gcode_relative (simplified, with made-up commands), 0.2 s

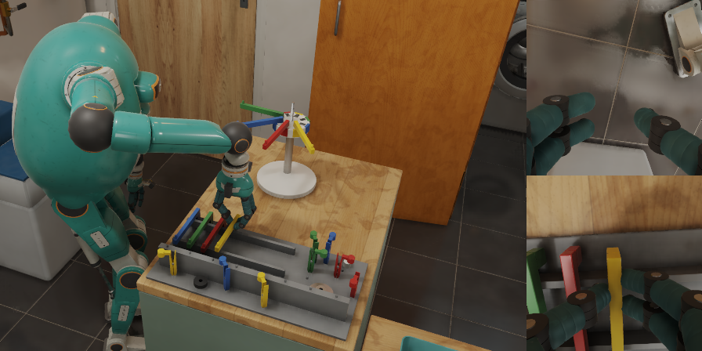R 343 -504 962, 0 1 -100, 85 -52 0, 4, tips 0 -10 145, 12 11 146, -12 11 146. L 67 331 372, -7 -6 -100, -36 -93 9, 30, tips 0 24 146, 12 -23 147, -12 -23 147. Base. Camera 174 -1514 1829, 18 79 -58, 98 -19 5

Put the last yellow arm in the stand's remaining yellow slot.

T1 G91 G1 X3.3 Y4.0 Z43.7 A-1.1 B-1.7 C-2.4 S0.0
T2 G91 G1 X0.0 Y0.0 Z0.0 A0.0 B0.0 C0.0 S30.5
